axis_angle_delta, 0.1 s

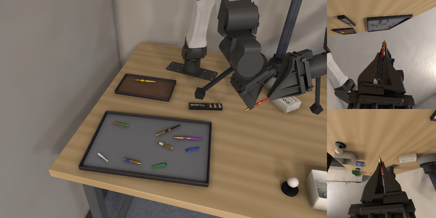R 334 -35 921, -25 53 -81, -80 -59 -14, 5. L 292 15 938, 51 -80 -30, 85 41 33, 15. Camera 958 12 1398, -69 -33 -64, -43 90 0

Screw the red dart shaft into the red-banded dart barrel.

right gripper: 0.1
left position: 0.0 0.0 0.1; rotation: -0.52 0.68 0.52 25.3; gripper: 1.5
